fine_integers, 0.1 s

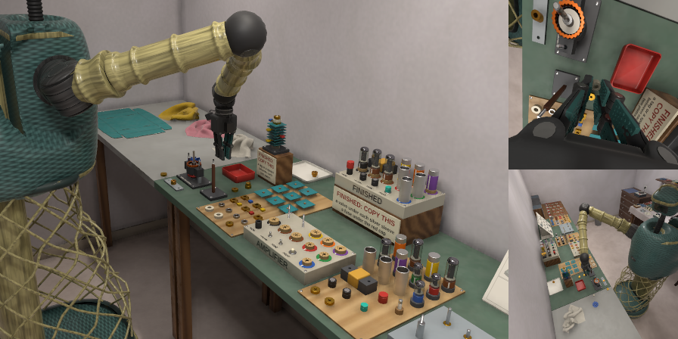R 605 -165 130, -2 1 -100, 100 -1 -2, 14. Base. Camera -321 -1737 819, 52 77 -38, 83 -55 2
60452,-16474,12993,-22204,-22003,97,1365,0,0,0

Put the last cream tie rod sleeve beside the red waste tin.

61724,-17234,8016,-22263,-22078,15,704,-1,0,-1
